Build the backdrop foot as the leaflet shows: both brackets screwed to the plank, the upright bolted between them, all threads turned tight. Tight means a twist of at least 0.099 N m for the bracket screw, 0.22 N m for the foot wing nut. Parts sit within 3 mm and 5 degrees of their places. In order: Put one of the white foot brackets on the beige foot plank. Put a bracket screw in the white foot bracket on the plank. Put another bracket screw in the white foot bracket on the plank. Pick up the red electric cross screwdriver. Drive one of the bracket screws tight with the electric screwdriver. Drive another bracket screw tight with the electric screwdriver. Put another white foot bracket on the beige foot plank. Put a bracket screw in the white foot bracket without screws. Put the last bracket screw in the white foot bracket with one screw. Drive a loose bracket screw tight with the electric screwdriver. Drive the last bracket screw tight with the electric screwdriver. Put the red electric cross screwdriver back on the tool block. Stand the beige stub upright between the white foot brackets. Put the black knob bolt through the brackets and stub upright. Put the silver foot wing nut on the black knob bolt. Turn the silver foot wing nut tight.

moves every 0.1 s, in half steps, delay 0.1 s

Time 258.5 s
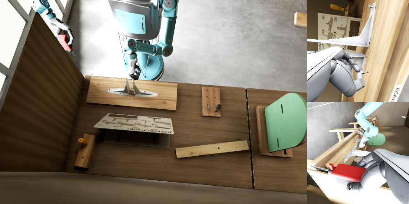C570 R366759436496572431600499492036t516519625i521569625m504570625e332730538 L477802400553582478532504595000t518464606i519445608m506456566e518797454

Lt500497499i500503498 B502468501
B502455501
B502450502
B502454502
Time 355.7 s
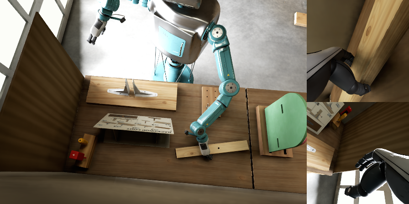C570 R422731424472594519443500418060t515509625i521584626m504584625e415709495 L586819285550587506488500599056t515489625i521418626m504417625e603753360

Lt501489499i500506499m500505499
Lt501476496i500514498m500509498
Lt502466492i500521496m500512497
Lm500511498
Lt502466492i499523496m500513498
Lt502467492
hold
L500494500
L500470500
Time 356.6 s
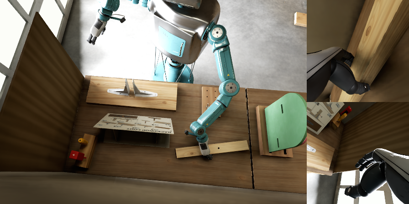C570 R422731424472594519443500418060t515509625i521584626m504584625e415709495 L586819285550587506488500599052t515487624i521420625m504419625e603753360

L500442500
L500424500
L499416501e518462496
L499412501500498500500e516460496
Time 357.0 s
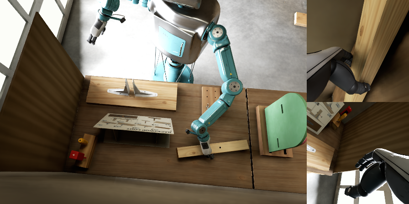C570 R422731424472594519443500418060t515509625i521584626m504584625e415709495 L586807285549587506488500599052t516487625i521420626m504420626e608747360

L497412503e513466499
L493408507501500504500e514466500
L490402513501502510500e518466501
L485398521501504516500e525464506
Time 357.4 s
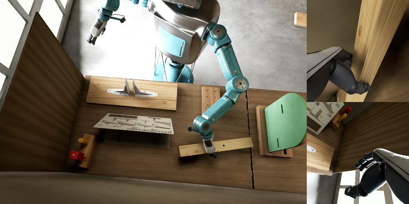C570 R422731424472594519443500418060t515509625i521584626m504584625e415709495 L585791285548588506487500599052t516487625i521420626m504420626e610742359

L480396528501504518500e528460508
L480394531503504520500
L478394531504504521500
L473396533503504523500
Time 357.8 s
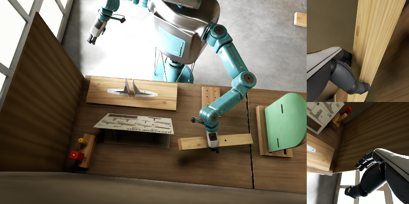C570 R422731424472594519443500418060t515509625i521584626m504584625e415710495 L581769291536593506491497600052t516487625i521420626m504420626e616734361

L470398535503506523500
L465402538503504523500t500466492
L456408541502504524500
L446416545502504524500
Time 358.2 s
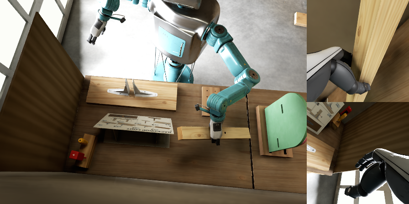C570 R422731424472594519443500418060t515509625i521584626m504584625e415710495 L575748298519598507495494600052t516487625i521420626m504420626e617728361

L439422550502504521500
L432434554502504521500e477472494
L425444555502502521500e480466497
Re500500500 L420454556500502520500e479464499
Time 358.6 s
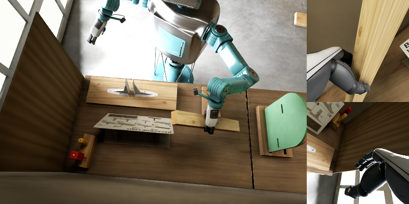C570 R422731424472594519443500418060t515509625i521584626m504584625e415709495 L559731311500600507500493600052t514487625i521420626m504420626e612721360

L415462557499502518500e475458500
L414468558500502517500e475466500
L414470558500500517500e466472497
L415472557500500517500e466468500
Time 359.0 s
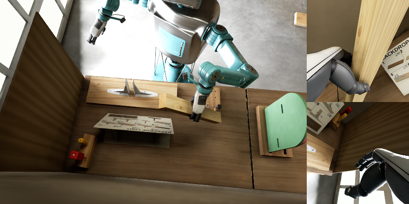C570 R422731424472594519443500418060t515509625i521584626m504584625e415709495 L540723323487599506502494600052t514487624i521420626m504419626e605713360

L414472556499502518500m501513496e460468500
L413470557499502518500e453474499
L414470558499502518500e448478499
L414470558499500518500e443480500
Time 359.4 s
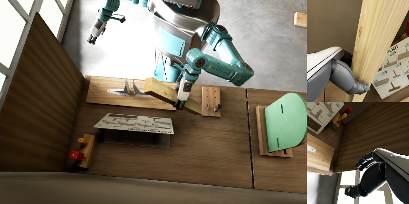C570 R422731424472594519443500418060t515509625i521584626m504584625e415709495 L521717335473596506503495600052t514487624i521420626m504419625e596707360

L413472557500500517500e439482502
L413472557500502517500e439482505
L414474558499502518500e441480509
L415474557499502518500e439480513
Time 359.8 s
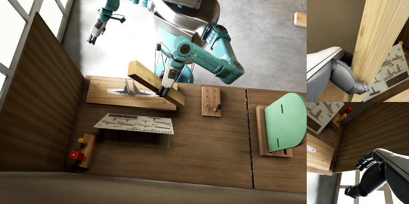C570 R422731424472594519443500418060t515509625i521584626m504584625e415709495 L502712348461592506505496600052t513487624i521420626m504419625e582703361

L414472556499502518500e435478517
L413470557499502518500t504466492
L414470558499500518500
L414474558499500518500
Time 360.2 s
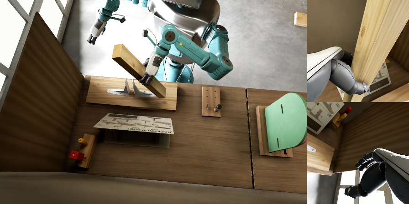C570 R422731424472594519443500418060t515509625i521584626m504584625e415709495 L485707358451587505506497600052t513487624i521420626m504419625e572700364

L414474558499502518500
L415472557499502518500e439484536
L418472554499502518500e441482540
L434478544499500516500e452488534
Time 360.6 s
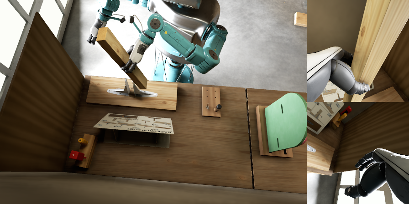C570 R422731424472594519443500418060t515509625i521584626m504584625e415709495 L465701371440580505507499600052t514487624i521420626m504419625e557697371

L455486531499500510500
L479490516500500506500
L494494506
Lt505466492
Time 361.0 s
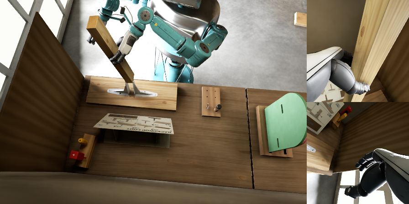C570 R422731424472594519443500418060t515509625i521584626m504584625e415709495 L454698378434575505507500600052t514487624i521420626m504419625e549695376

hold
L503500500
L506512500500500503500
L508522500500500506500
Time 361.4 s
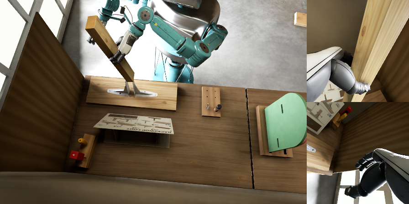C570 R422731424472594519443500418060t515509625i521584626m504584625e415709495 L454698378433574505507500600052t515487625i521420626m504420625e549695376

L503522500501500507500
L496514501
L492506503501500504500
L489500503500500506500
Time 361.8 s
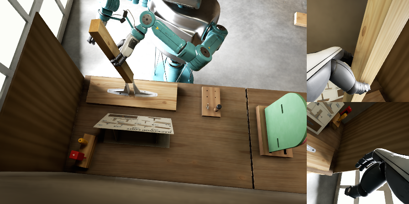C570 R422731424472594519443500418060t515509625i521584626m504584625e415709495 L454702378430572506507499600052t515487625i520420626m504420625e550699373

L499496501500500506500
L511496500500500506500
L518496499501500507500
L518496499501500507500
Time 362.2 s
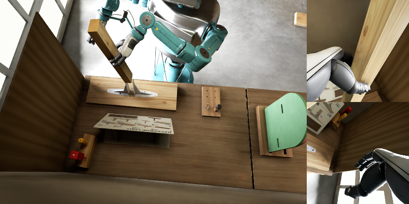C570 R422731424472594519443500418060t515509625i521584626m504584625e415709495 L454703378427569506507499600052t515487625i520420626m504420625e551700372

L516496499500500506500
L514498500500500506500
L516498499501500507500
L517498500501500507500
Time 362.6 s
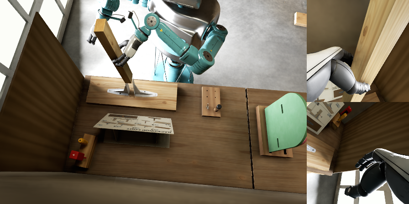C570 R422731424472594519443500418060t515509625i521584626m504584625e415709495 L457702378424565506507499600052t515487625i520420626m504420625e554701370

L516498499500500506500
L513500499500500506500e516500493
L510502499
L510502501500500503500
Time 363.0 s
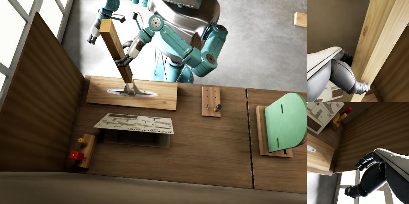C570 R422731424472594519443500418060t515509625i521584626m504584625e415709495 L460702378421561506507499600052t515487625i520420626m504420625e558702367

L510504501500500503500
L511504500500500503500
L511504497
L510502499500500503500
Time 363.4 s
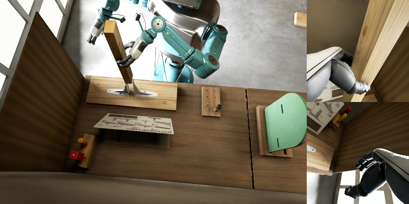C570 R422731424472594519443500418060t515509625i521584626m504584625e415709495 L462703378420559506507499600052t515487625i520420626m504420625e560704366

L507500501
hold
hold
hold
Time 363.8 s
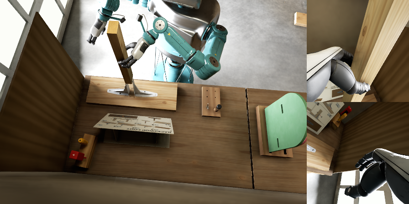C570 R422731424472594519443500418060t515509625i521584626m504584625e415709495 L463704378419558506507500600052t515487625i520420626m504420625e561704365

L506506500
L510516499501500501500
L511530497500500503500
L510540499500500503500
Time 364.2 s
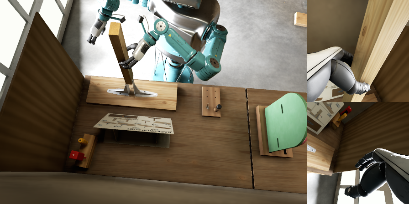C570 R422731424472594519443500418060t515509625i521584626m504584625e415709495 L464707377419558506507499600052t515487625i520420626m504420625e562706364

L506552500
L501562501e510532487
L500566500e508528489
L501566499
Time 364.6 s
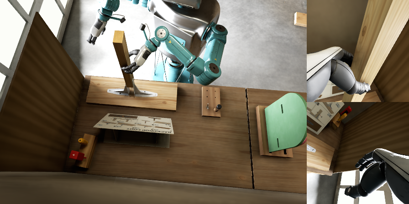C570 R422731424472594519443500418060t515509625i521584626m504584625e415710495 L465719377418557506507499600052t515487625i520420626m504420625e564712361

L501566501
L501564501
L501554501
L501540501
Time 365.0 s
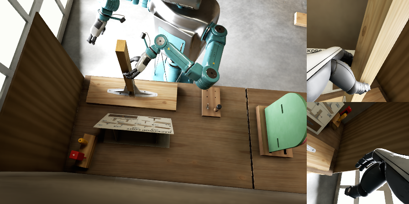C570 R422731424472594519443500418060t515509625i521584626m504584625e415710495 L465733377418557506507499600052t515487625i520420626m504420625e564720359

L500520500
hold
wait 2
L503498500
Le506492500
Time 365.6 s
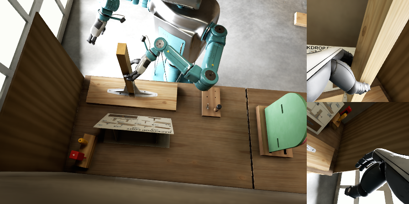C570 R422731424472594519443500418060t515509625i521584626m504584625e415710495 L465737377418557506507499600052t515487625i520420626m504420625e564724359

hold
hold
L500516500500502500500
L501532499499502501500
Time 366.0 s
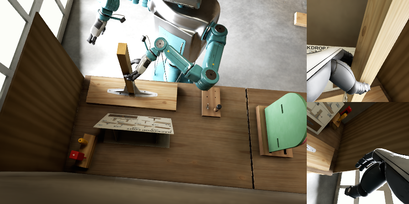C570 R422731424472594519443500418060t515509625i521584626m504584625e415709495 L465737377418557506507499600052t515487625i520420626m504420625e565723359

L503538500
L503536500497500503500
L501536501
L501534501e503516497
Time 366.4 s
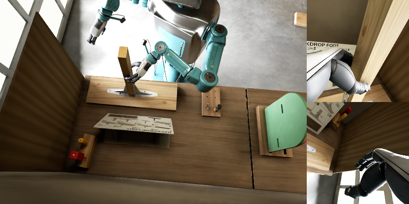C570 R422731424472594519443500418060t515509625i521584626m504584625e415709495 L466745377417556506508501600052t515487625i520420626m504420625e566728358

L501526499e500510500
L501520499e504510499
L501516501e504508499
L501512501
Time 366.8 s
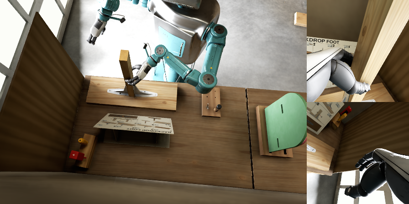C570 R422731424472594519443500418060t515509625i521584626m504584625e415709495 L466752377417556506508501600052t515487625i520420626m504420625e566732358

L500506500
hold
hold
L501494501t502466491
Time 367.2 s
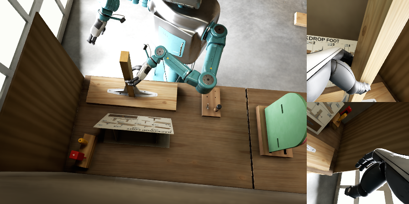C570 R422731424472594519443500418060t515509625i521584626m504584625e415709495 L466753377417556506508501600052t516487625i521420626m504420625e566732358

L501490501
L501490501
L501496501
L501502501
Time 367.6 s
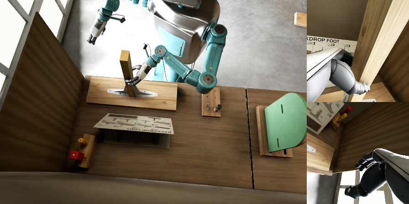C570 R422731424472594519443500418060t515509625i521584626m504584625e415709495 L466752377417556506508501600052t514487624i520420626m504420625e566732358

L501506501
L501504501
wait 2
L503496500
L503492500
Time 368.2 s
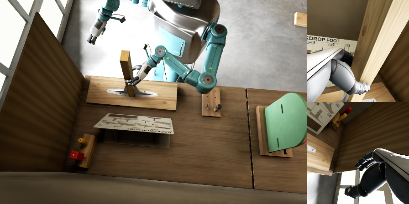C570 R422731424472594519443500418060t515509625i521584626m504584625e415709495 L466753377417556506508501600052t515487624i521420626m504420625e566733358

L501490499501500499500
hold
hold
hold
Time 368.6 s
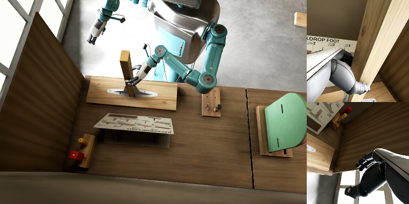C570 R422731424472594519443500418060t515509625i521584626m504584625e415709495 L466752377418556506508501600052t514487624i520420626m504420625e566732358

hold
L501498499503502500500
hold
L501500501
L501504501
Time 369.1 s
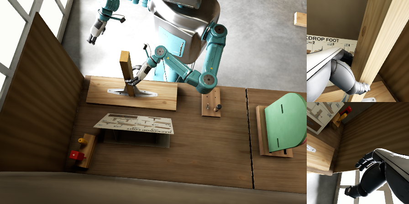C570 R422731424472594519443500418060t515509625i521584626m504584625e415709495 L466752377418556508509499600052t514487624i520420626m504420625e566732358

L501506501
hold
hold
L501496499
L501492499
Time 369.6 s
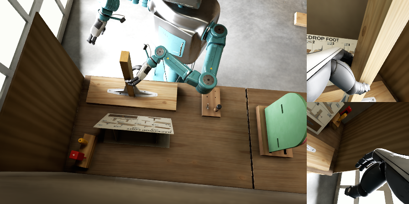C570 R422731424472594519443500418060t515509625i521584626m504584625e415709495 L466753377418556508509499600052t514487624i521420626m504420625e566733358

L501492499
L501494499t505466492m500512498
hold
L501498499
